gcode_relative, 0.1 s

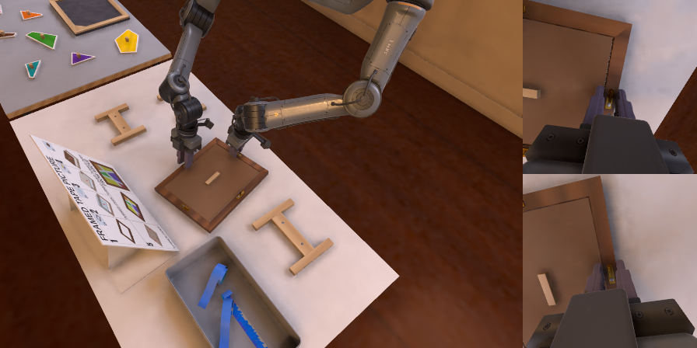R 536 -172 38, 26 -1 -97, -6 -100 -1, 22. L 388 -64 37, -2 -26 -97, -100 5 0, 21. Base. Camera 1004 425 960, -51 -31 -80, -57 82 4

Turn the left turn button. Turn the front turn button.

T1 G91 G1 X0.8 Y0.0 Z-0.1 A0.2 B0.0 C0.0 S0.0
T2 G91 G1 X-0.6 Y0.6 Z0.7 A0.1 B0.0 C-0.6 S0.1
